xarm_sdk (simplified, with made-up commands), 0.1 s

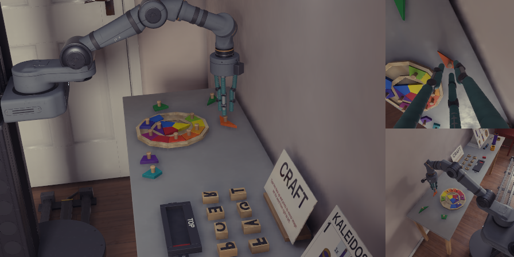R 699 -64 58, -1 0 -100, 99 17 0, 30. Base. Camera 357 -1818 872, 11 89 -44, 99 -15 -4
arm.set_servo_cartesian([698.8, -64.1, 58.4, -179.7, -0.1, 99.8])
arm.set_gripper_position(198)
base.move(0.0, 0.0, 0.0)

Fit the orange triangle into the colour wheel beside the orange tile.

arm.set_servo_cartesian([698.8, -64.0, 55.0, -179.8, -0.1, 99.8])
base.move(0.0, -0.2, 0.0)
